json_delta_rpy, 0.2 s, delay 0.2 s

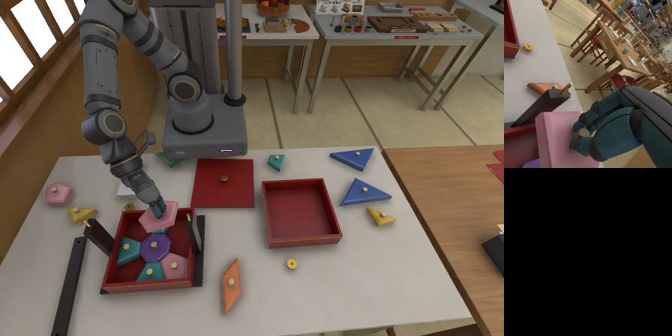R 458 -57 220, 3 2 -100, 84 55 4, 6, tips 13 28 104, 20 45 106, 5 49 105. Base. Camera 786 114 754, -63 10 -77, 11 99 4

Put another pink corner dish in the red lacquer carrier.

{"arm": {"position": {"x": -10.0, "y": 4.0, "z": -25.9}, "rotation": {"roll": 0.0, "pitch": -0.1, "yaw": 1.6}, "grip": 0.00, "thumb": {"thumb_x": -1.6, "thumb_y": 0.4, "thumb_z": 0.0}}}
